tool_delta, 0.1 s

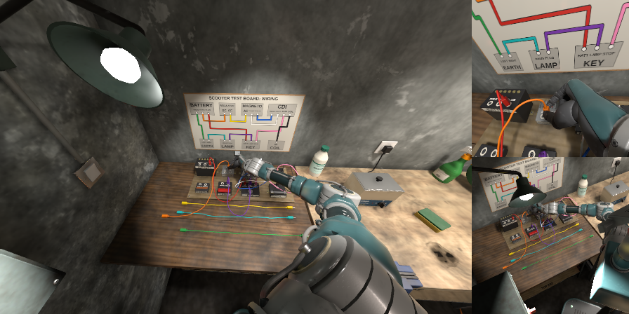R -34 618 623, -69 71 17, 21 -3 98, 0, tips 16 37 124, 16 57 126, 7 45 63, -10 43 56, -22 42 51. Base. Camera 718, 0 66 75, 100 0 0

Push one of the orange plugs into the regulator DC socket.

R500500500500500500500t506532484i506468483m500500500r500500500l500500500 B500500500
